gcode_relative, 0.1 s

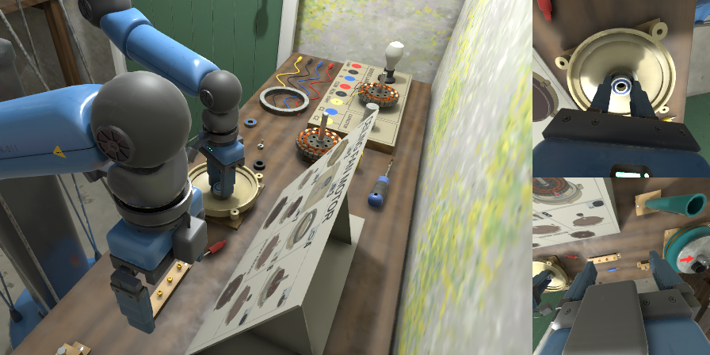R 440 -192 1002, 0 0 -100, 0 -100 0, 94. L 329 149 838, 0 0 -100, -89 45 0, 34. Base. Camera 617 -396 1395, -25 72 -65, 92 38 8

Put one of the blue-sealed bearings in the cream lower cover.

T2 G91 G1 X0.0 Y0.0 Z0.0 A0.0 B0.0 C0.0 S43.9
